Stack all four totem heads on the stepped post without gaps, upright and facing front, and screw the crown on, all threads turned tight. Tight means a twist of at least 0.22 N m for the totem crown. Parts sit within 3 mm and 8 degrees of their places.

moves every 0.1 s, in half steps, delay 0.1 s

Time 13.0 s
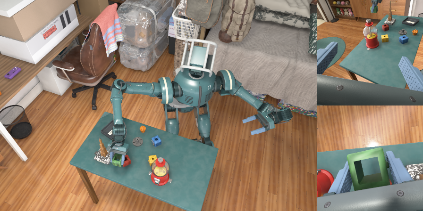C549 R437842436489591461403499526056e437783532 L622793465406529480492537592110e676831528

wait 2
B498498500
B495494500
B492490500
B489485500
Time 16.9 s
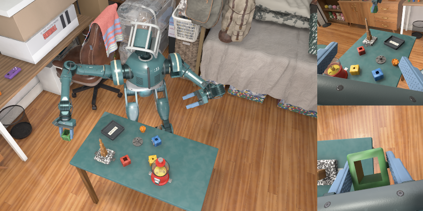C549 R354842480491591460402499521056e352784576 L538793511407529479491537592110e592831574

R513520516500462500500
R515524516500462500500
R515526516500462500500
R517526514500460500500
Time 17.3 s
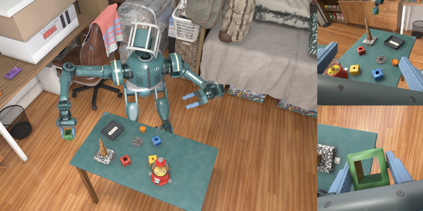C549 R356846483501591459400500496056e348791580 L538793511407529479491537592110e592831574

R518528513500460500500
R520530511500460500500
R521532507500462500500
R521530502500462500500
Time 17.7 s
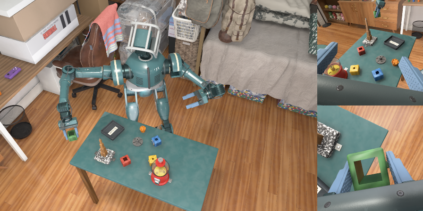C549 R361852485513591461405500467056e346799581 L538793511407529479491537592110e592831574

R520530497500464500500e499532487
R518530493500468500500e504508479
R518530490500468500500e510478473
R521532485499464501500e516464465
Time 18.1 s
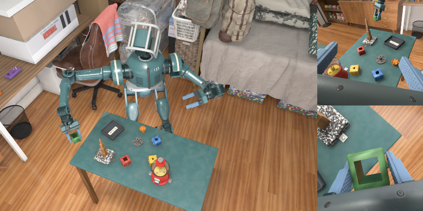C549 R365859485523591466417500445056e346804579 L538793511407529479491537592110e592831574

R521536482497462500500e520464455
R521542479500462500500e524476448
R519546479500460500500e527486442
R519550479500460500500e529498441
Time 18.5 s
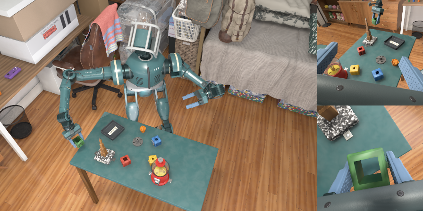C549 R368866482531591473434500425056e350797570 L538793511407529479491537592110e592831574

R517556483500462500500
R516566487500464500500
R510568490499470501500e529518449
R504558496e521512465
